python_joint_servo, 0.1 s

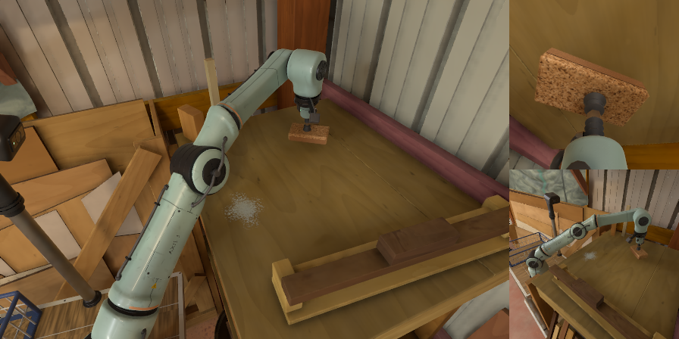R joints -49 50 -20 29 16 95 -54, 823 382 86, 10 10 -99, -99 -5 -11, 0. Camera 521 -298 533, 15 76 -63, 97 -23 -5
arm.servo_j([-0.850, 0.867, -0.345, 0.500, 0.279, 1.651, -0.946])
arm.gripper.move(0.000)

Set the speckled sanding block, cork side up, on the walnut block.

arm.servo_j([-0.901, 0.711, -0.452, 0.729, 0.313, 1.541, -1.056])
